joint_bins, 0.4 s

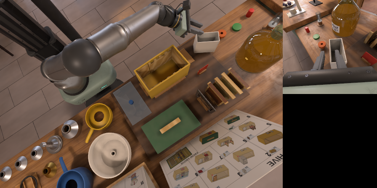R joints -31 48 65 106 60 -51 103, 254 642 141, 46 70 -55, 83 -55 0, 28. Torso joints 389. Base. Camera 568 255 768, -32 1 -95, 53 83 -16

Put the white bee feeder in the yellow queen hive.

126 131 126 125 127 129 127 58 128 128 128 128
